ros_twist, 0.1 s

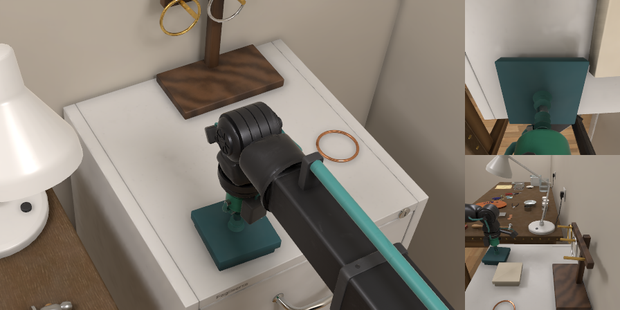R 558 -530 31, 0 0 -100, -59 -81 0, 0. Camera 458 159 921, 11 -67 -73, -96 -25 8

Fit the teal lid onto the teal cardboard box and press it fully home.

twist: {linear: {x: 0.000, y: 0.000, z: 0.000}, angular: {x: 0.00, y: 0.00, z: 0.00}}
gripper: {position: 0.040}
